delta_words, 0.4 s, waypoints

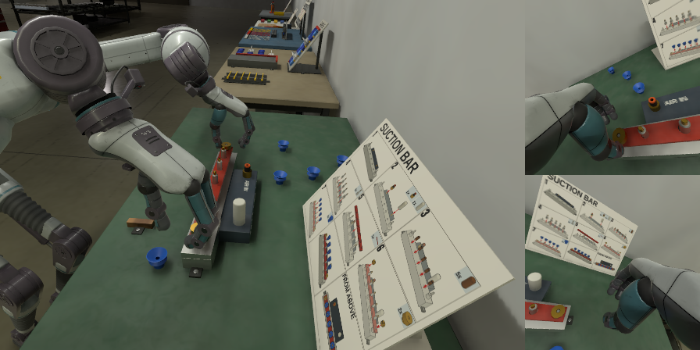R -109 313 332, 0 100 0, 92 0 -39, 38, tips 21 29 153, 34 87 155, 9 87 154. L -70 406 807, 0 100 1, -96 0 -28, 49, tips 21 -19 154, 34 -88 155, 9 -88 155. Base. Camera 497, 3 54 84, 100 -5 0

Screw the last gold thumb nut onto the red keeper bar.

R right 1 down 1 tipaway 0t500500500i500500500m500500500 L right 3 up 5 away 20 tipaway 0 close 15t502484498i500501500m500500500 B500500500
